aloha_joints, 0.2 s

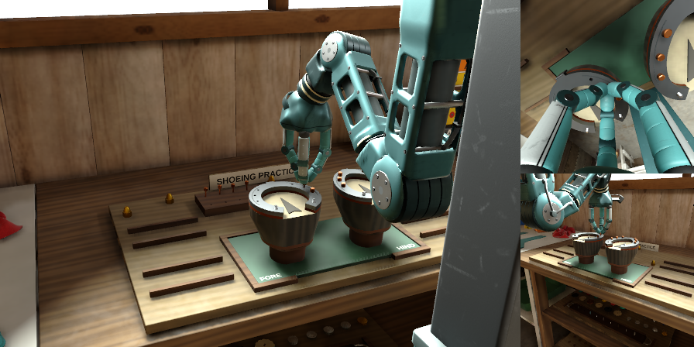R joints 6 -1 131 21 -94 155, 392 7 1040, 0 0 -100, -89 -46 0, 0, tips 0 -7 154, 7 4 154, -7 4 153. Torso joints 836. Base. Camera -417 442 1417, 85 -36 -38, -39 -92 0
[0.101, -0.022, 2.289, 0.358, -1.645, 2.709, 0.00, 0.000, -0.007, 0.154, 0.007, 0.004, 0.154, -0.007, 0.004, 0.153, 0.836, 0.000, 0.000, 0.000]

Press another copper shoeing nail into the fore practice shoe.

[0.099, -0.041, 2.257, 0.355, -1.600, 2.692, 0.00, 0.000, 0.002, 0.150, -0.003, -0.002, 0.148, -0.001, 0.000, 0.148, 0.836, 0.000, 0.000, 0.000]
